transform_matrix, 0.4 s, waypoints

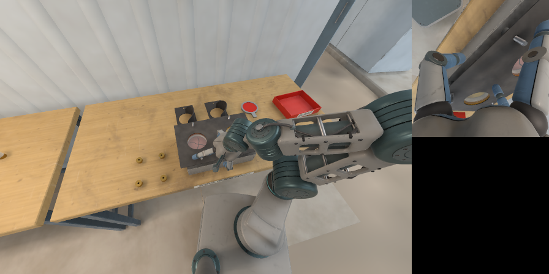R 335 141 116, 32 12 -94, 88 34 34, 90, tips 0 -55 157, 124 0 138, 0 55 158, -124 0 138. Base. Head 7 55. Camera 11 172 686, 56 7 -82, 13 -99 0
matrix: -0.365 0.875 0.318 0.335 0.931 0.344 0.121 0.141 -0.004 0.340 -0.940 0.116; gripper: 0.090; thumb: 0.000 -0.055 0.157; index: 0.124 0.000 0.138; middle: 0.000 0.055 0.158; ring: -0.124 0.000 0.138
base: 0.000 0.000 0.000
head: 0.131 0.966

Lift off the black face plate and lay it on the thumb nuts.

matrix: -0.366 0.876 0.315 0.357 0.931 0.343 0.127 0.150 0.003 0.340 -0.940 0.122; middle: 0.000 0.054 0.157
head: 0.129 0.965
